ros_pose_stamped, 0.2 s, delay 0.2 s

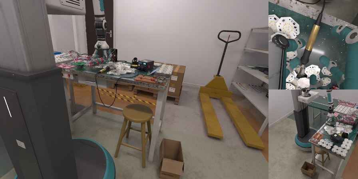R 500 37 835, 2 0 -100, 55 83 1, 69, tips 0 -39 147, 64 -21 146, 13 18 146, -40 54 147, -37 -12 147. Base. Camera -391 -547 1047, 87 30 -39, 35 -93 6
pose: {position: {x: 0.4996, y: 0.0371, z: 0.8352}, orientation: {x: 0.287, y: 0.958, z: 0.002, w: 0.010}}
gripper: {position: 0.0693}
thumb: {thumb_x: 0.0000, thumb_y: -0.0390, thumb_z: 0.1466}
index: {index_x: 0.0640, index_y: -0.0210, index_z: 0.1465}
middle: {middle_x: 0.0129, middle_y: 0.0177, middle_z: 0.1461}
ring: {ring_x: -0.0396, ring_y: 0.0541, ring_z: 0.1469}
little: {little_x: -0.0369, little_y: -0.0121, little_z: 0.1466}
base: {forward: 0.0000, left: 0.0000, turn_left: 0.000}

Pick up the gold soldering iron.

pose: {position: {x: 0.4995, y: 0.0372, z: 0.8294}, orientation: {x: 0.289, y: 0.957, z: 0.005, w: 0.011}}
gripper: {position: 0.0692}
thumb: {thumb_x: 0.0000, thumb_y: -0.0383, thumb_z: 0.1471}
index: {index_x: 0.0650, index_y: -0.0213, index_z: 0.1466}
middle: {middle_x: 0.0127, middle_y: 0.0175, middle_z: 0.1464}
ring: {ring_x: -0.0399, ring_y: 0.0543, ring_z: 0.1469}
little: {little_x: -0.0372, little_y: -0.0120, little_z: 0.1471}
base: {forward: 0.0000, left: -0.0001, turn_left: 0.000}
